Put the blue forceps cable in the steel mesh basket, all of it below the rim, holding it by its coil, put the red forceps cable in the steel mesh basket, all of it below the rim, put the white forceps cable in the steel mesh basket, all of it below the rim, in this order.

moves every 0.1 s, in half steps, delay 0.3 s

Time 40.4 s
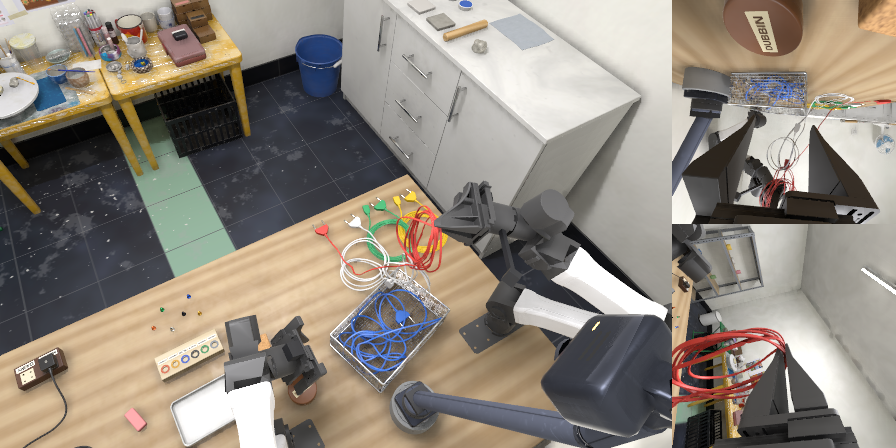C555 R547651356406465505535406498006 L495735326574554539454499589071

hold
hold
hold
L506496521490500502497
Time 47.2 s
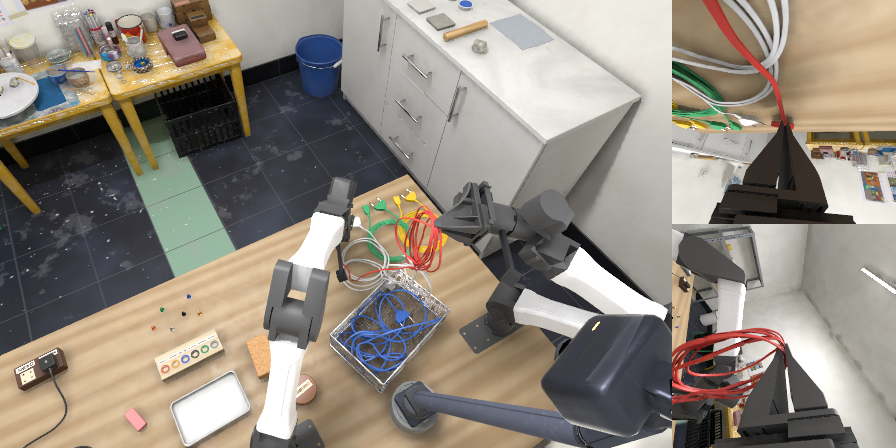C555 R547651356406465505535406498006 L503749410500587550400499501002

hold
hold
hold
hold
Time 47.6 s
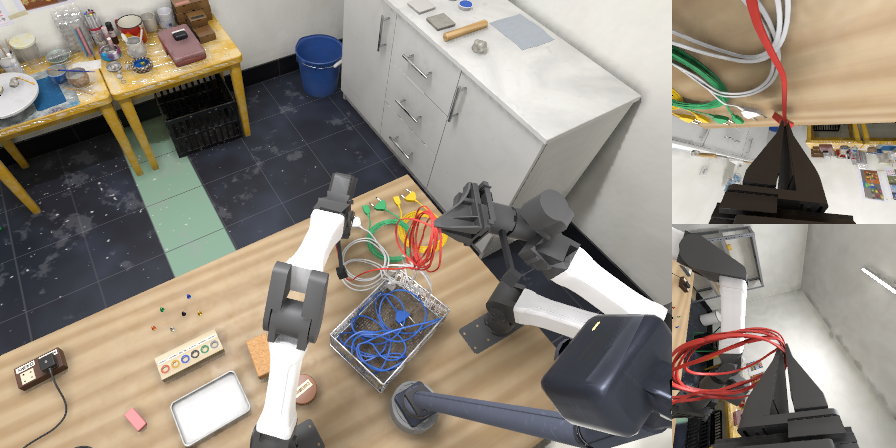C555 R547651356406465505535406498006 L503748410500586550400500501002

hold
hold
hold
hold
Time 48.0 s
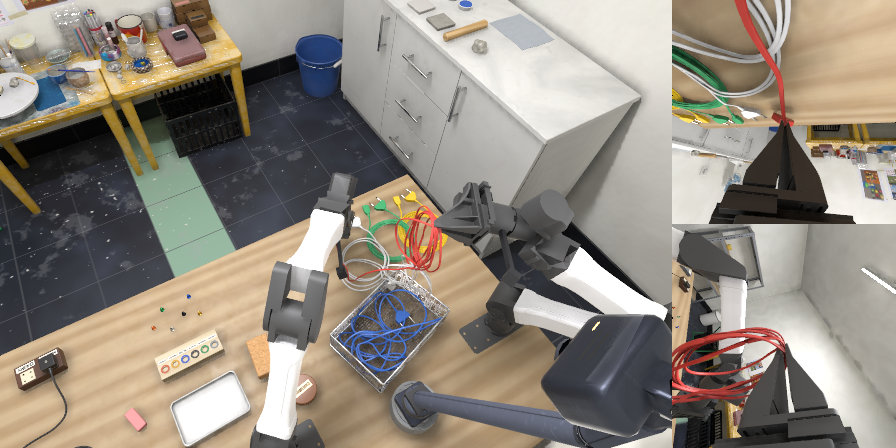C555 R547651356406465505535406498006 L503748410500586550400500501002

hold
hold
hold
hold
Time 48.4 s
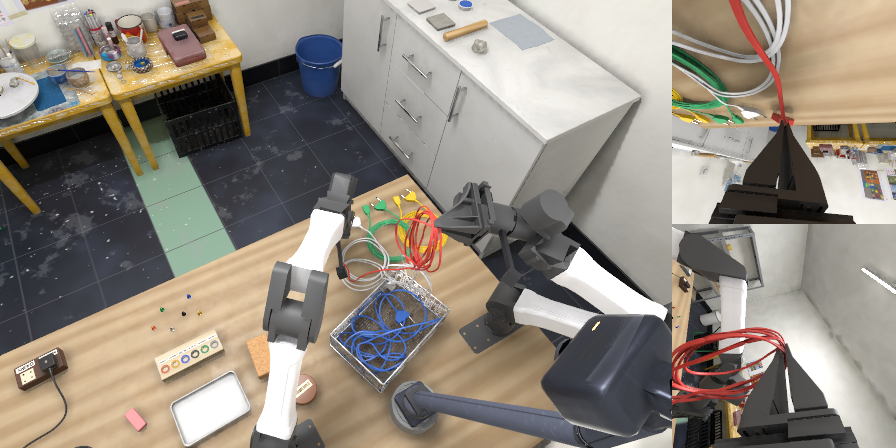C555 R547651356406465505535406498006 L503748410500586550400500501002

hold
L501466504
L501448497507502497500
L501428487506506493500
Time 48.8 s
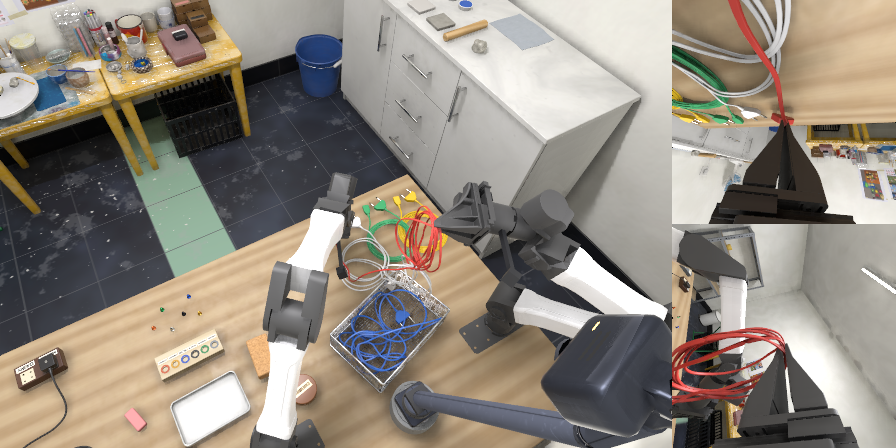C555 R547651356406465505535406498006 L503748410500586550400500501002

L505404470507512491500
L506388455506516489500
L506382438507518491500
L504392421507520495500
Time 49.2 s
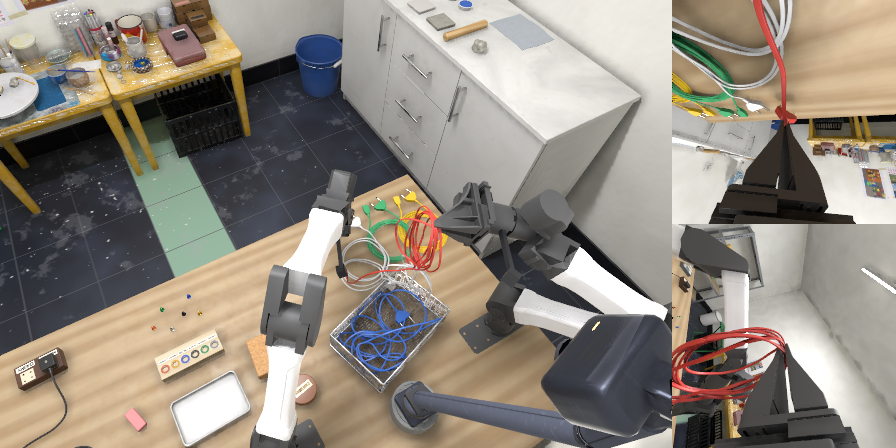C555 R547651356406465505535406498006 L504740407504585552400502504002

L503408409507520502500
L508418400509522505500
L516426393509524505500
L521432389510526505500
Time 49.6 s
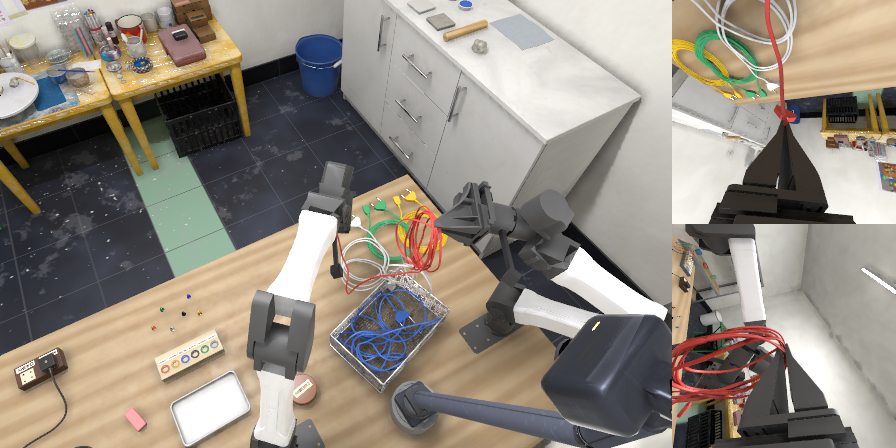C555 R547651356406465505535406498006 L504720396513582556401506515002

L525446387509526505500
L530462383505530507500
L538484382498532507500
L545504384495534509500
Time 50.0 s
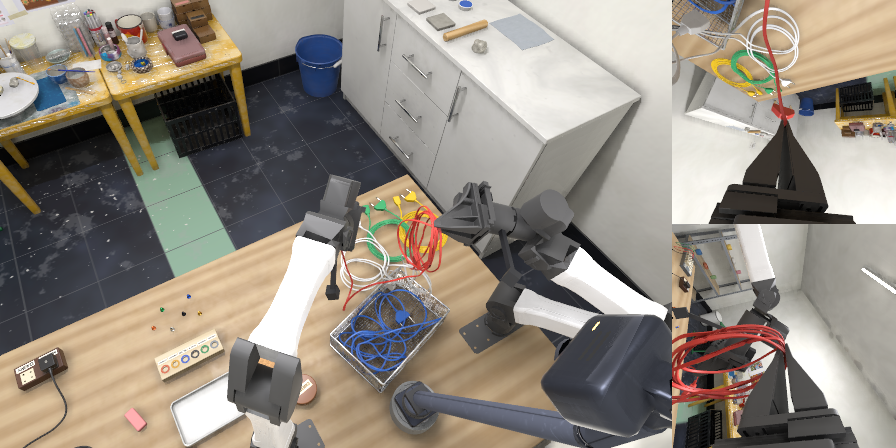C555 R547651356406465505535406498006 L508707377520578559405501531002

L548524387493536509500
L547540396491536510500
L536562417487528511500
L527582438484520515500
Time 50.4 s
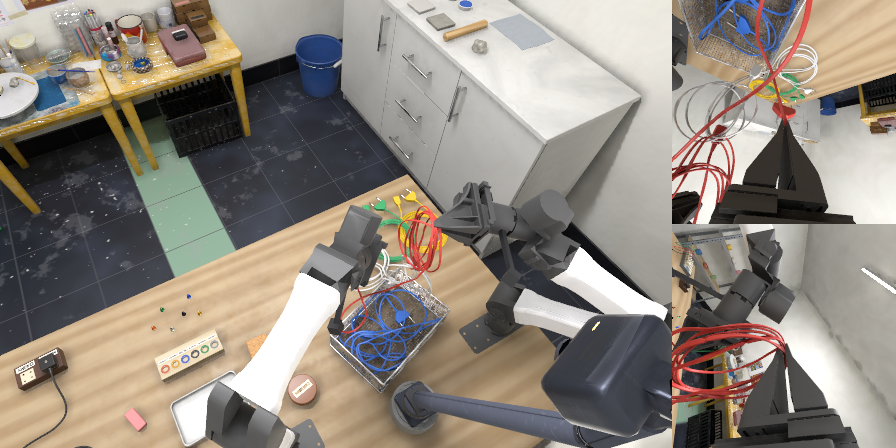C555 R547651356406465505535406498006 L517706356530580552414499551002

L518602463481512516500
L512610480477506518500
L508614488477502518500
L507608484478500515500
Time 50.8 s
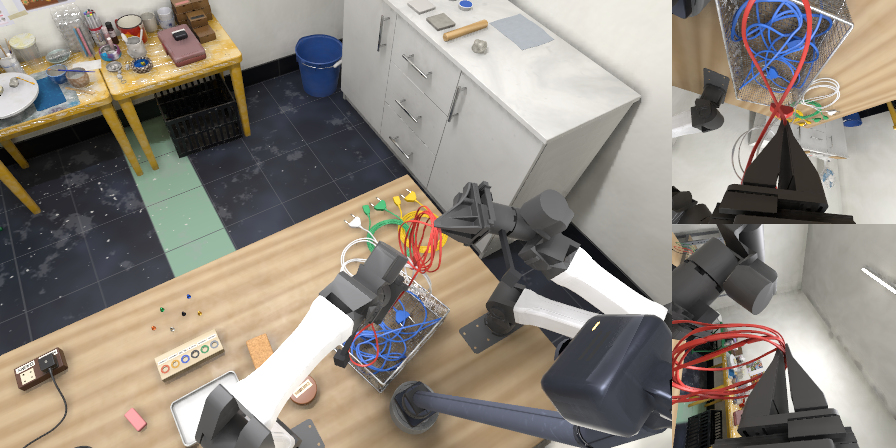C555 R547651356406465505535406498006 L523722343529588538423498564002

L509598479481500512500
L510586477484500508500
L511570479488502507500
L507552480490502506500
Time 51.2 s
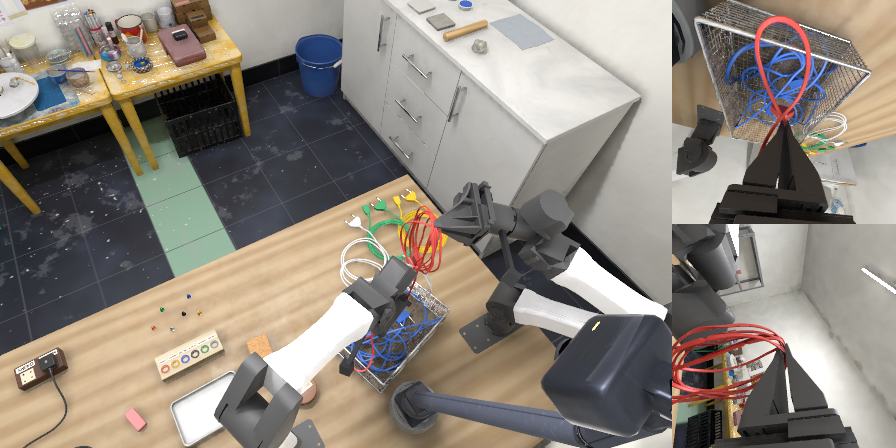C555 R547651356406465505535406498006 L524739342521594528423499564002

L505536485491500504500
hold
hold
hold
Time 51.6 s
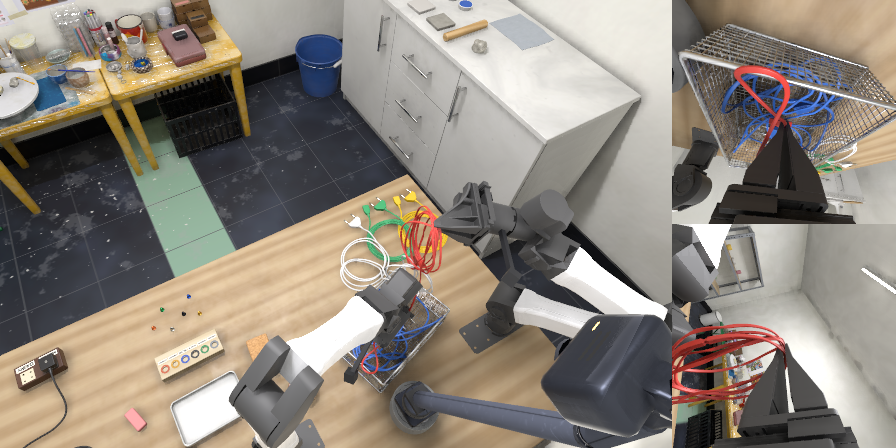C555 R547651356406465505535406498006 L526748339518596522424500565002

L511522506507500491500
L521532520519500482500
L524532529525500477500
L526522533529500476500
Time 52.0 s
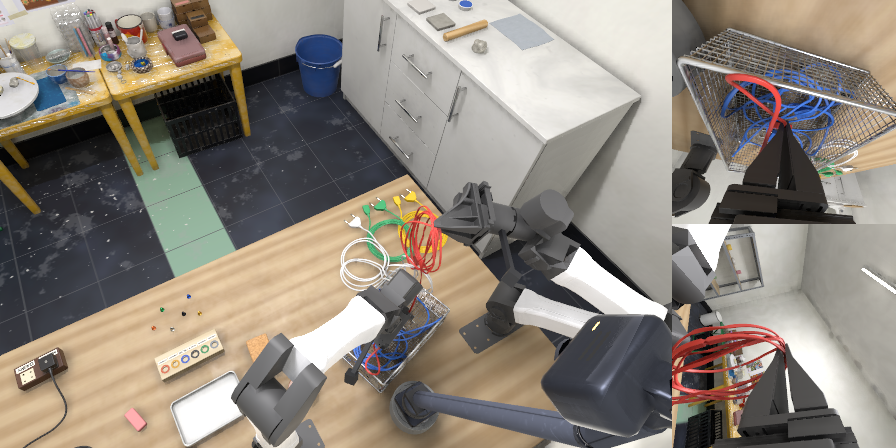C555 R547651356406465505535406498006 L526749340520595523424500565002

L521508526523500482500
hold
L501498508
hold
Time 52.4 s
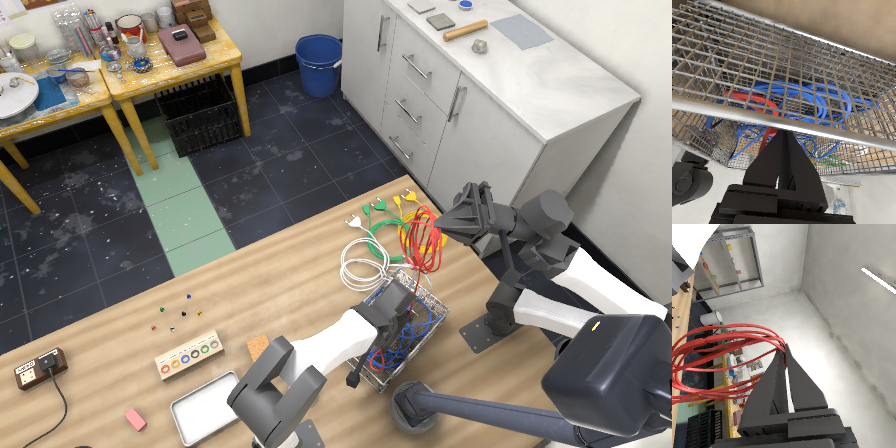C555 R547651356406465505535406498006 L530755344531588536424501565002

hold
hold
L499498503502500499518
hold
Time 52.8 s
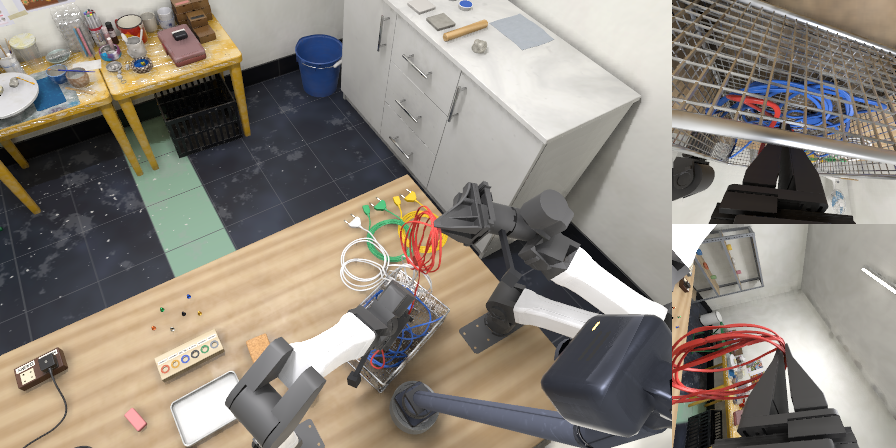C555 R547651356406465505535406498006 L531755345532587537424501564002

hold
hold
L499494503504502499500
L496474501506502498500
L492448501509502496503
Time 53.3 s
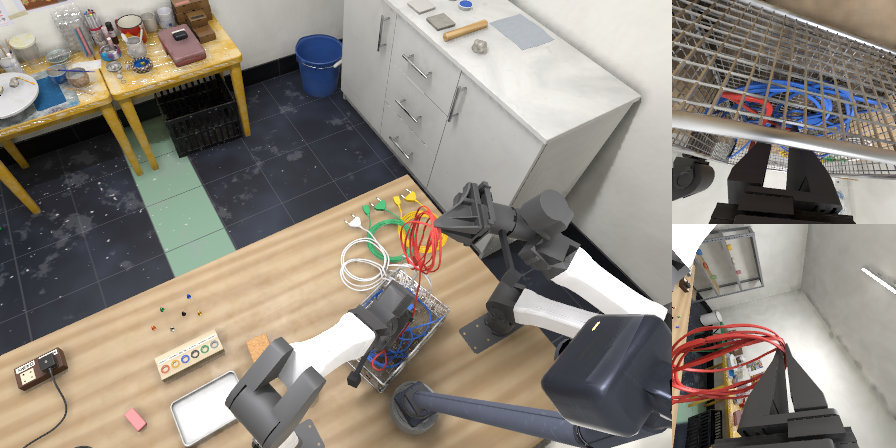C555 R547651356406465505535406498006 L531755345532587537423501564020

L487418501511502496500
L484396504515504494507
L472388500518508491500
R503502501 L454396488521512488512
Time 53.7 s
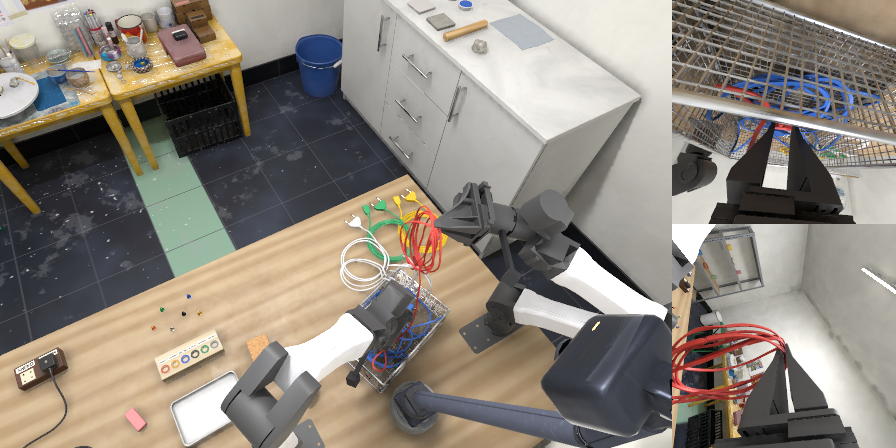C555 R547651356406465505535406498006 L529750344533586539424500565023

R507520502500494496500 L433424471521518481500
R511542500501486487500 L418456455518522476512
R514570503503476475500 L406494440515524477500
R514590499506468466500 L405514434513526478510
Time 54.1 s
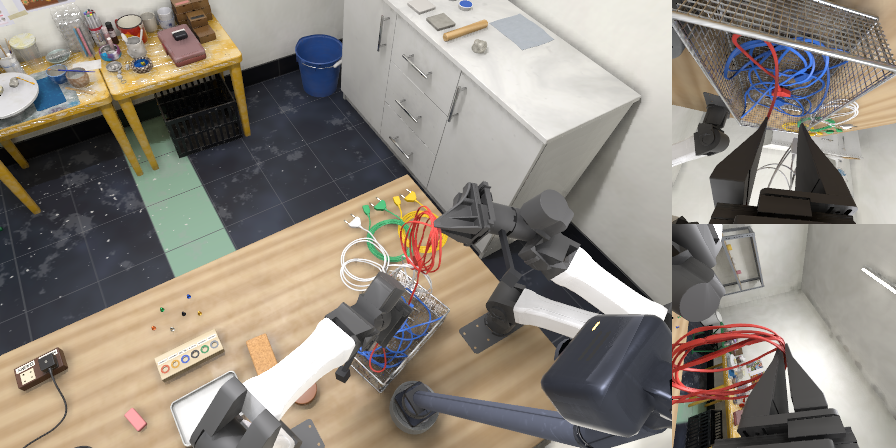C555 R547652356406466505534406498006 L524731343542579546428498569042

R506600500510468460500 L411530436513524478500
R496600500512468459500 L417540440513520478506
R487594494516468457500 L435538448509514479500
R484582487521470460500 L454528460508510482500
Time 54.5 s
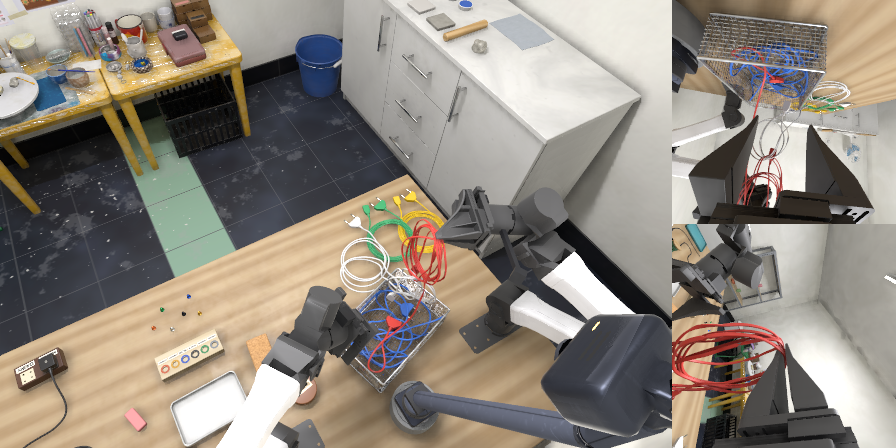C555 R550666356402484487516401500006 L506728334560565546440499580064

R485578478525468460500 L480512476
R486580475525466460500 L495504487503504490500
R487582477524466458500
R486580480523468459500
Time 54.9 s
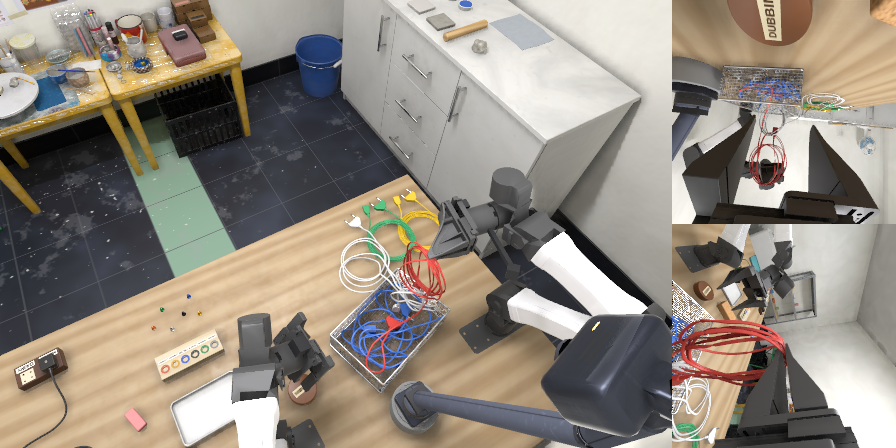C555 R547685355406514468488401491006 L494734326570556545446499584070

R492554486515478473500
R497522493508488488500
R499502498503496497500
hold
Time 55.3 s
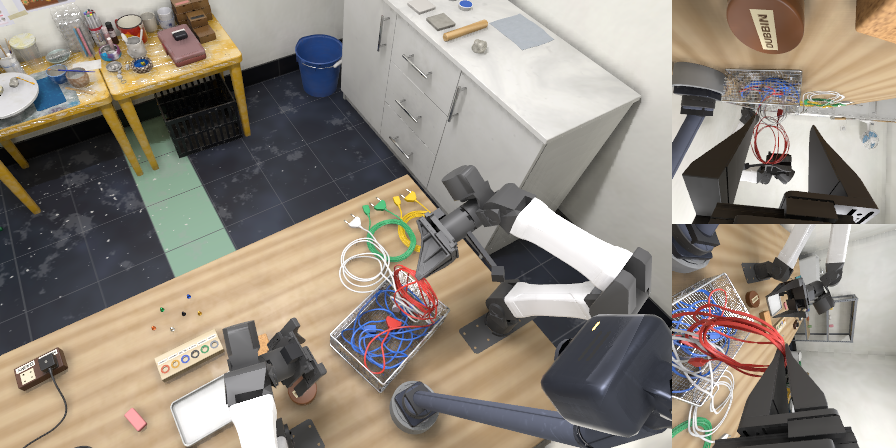C555 R544701351422542453467409473006 L493734326571554545447499585070

hold
hold
hold
hold
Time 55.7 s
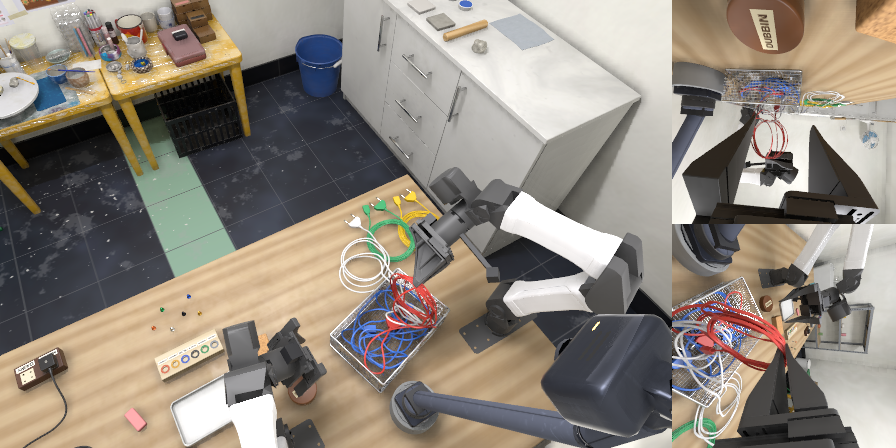C555 R544702350425545452466411471006 L493734326571554545447499585070

hold
hold
hold
hold
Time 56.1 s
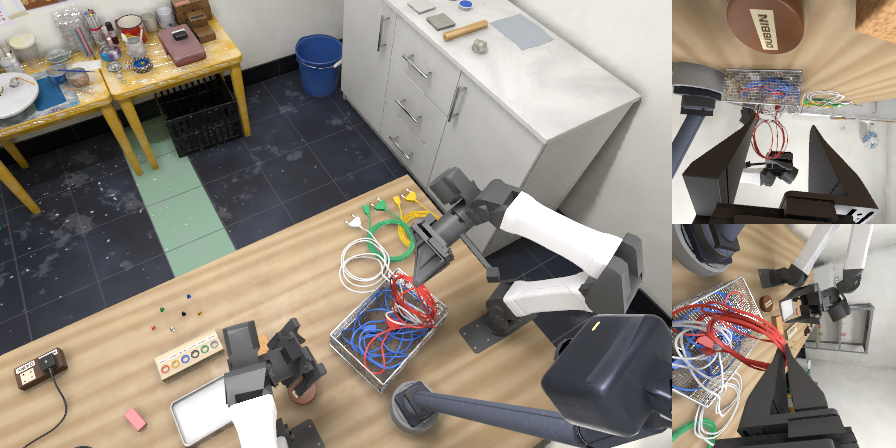C555 R544702350425545452466411471006 L493734326571554545447499585070

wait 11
R483520500511488485500
R466546500518476469500
R453566495523472461500
R452578487524476463500
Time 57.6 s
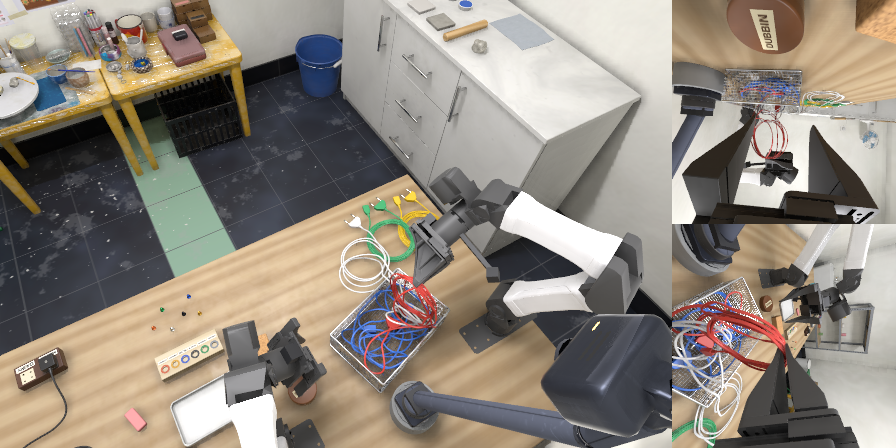C555 R544703350427547451464412469006 L493734326571554545447499585070

R449584468526484466500
R443586458527490470500
R439584449528496472500
R442580445527500475500
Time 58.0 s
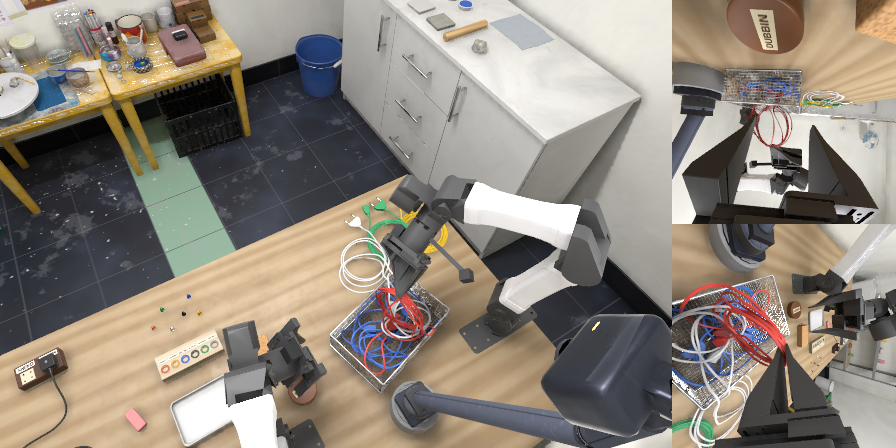C555 R535718347449570450450428451006 L493734326571554545447499585070

R449580447527500476500
R460584453527500476500
R469586465525502477500
R479584474524502478500
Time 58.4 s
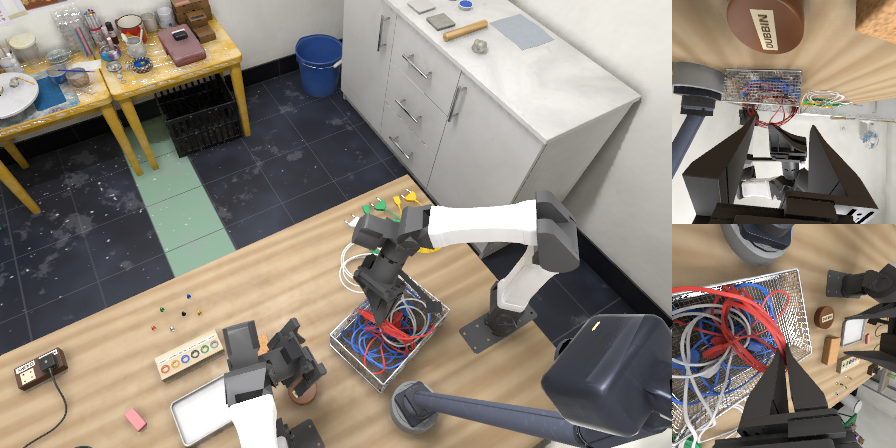C555 R525733337464585462441447439006 L493734326571554545447499585070

R486570486519500484500
R491554493513500489500
R493532498
R494518500
